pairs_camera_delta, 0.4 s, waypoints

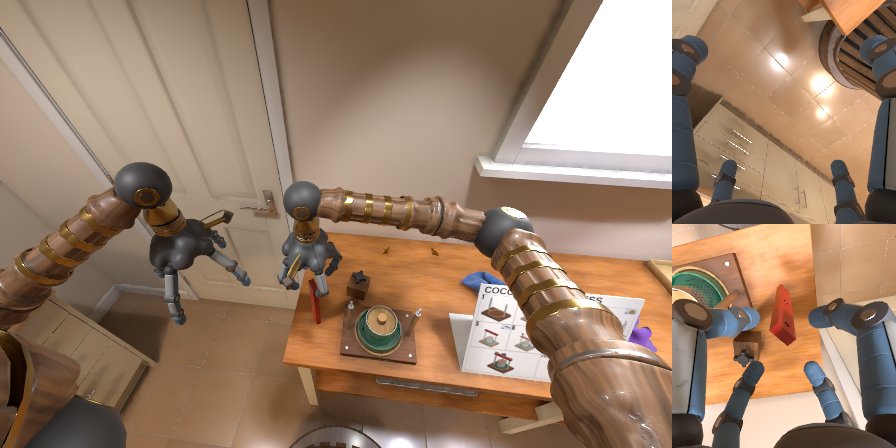R -68 152 726, 0 71 71, -45 -63 63, 80, tips 0 -50 179, 49 0 179, 0 50 179, -49 0 179. L -336 133 650, 0 71 71, 99 8 -8, 195, tips 0 110 179, 110 0 179, 0 -110 179, -110 0 179. Base. Camera 1749, 0 -71 -71

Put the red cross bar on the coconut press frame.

R: position x=+1 y=+5 z=+3 rotation rx=+0.1 ry=-0.3 rz=-0.1 grip=-11 thumb thumb_x=+0 thumb_y=+8 thumb_z=+0 index index_x=-9 index_y=+0 index_z=+0 middle middle_x=+0 middle_y=-8 middle_z=+0 ring ring_x=+8 ring_y=+0 ring_z=+0 | L: position x=+0 y=+0 z=+0 | base forward=+0 left=+0 turn_left=+0.0
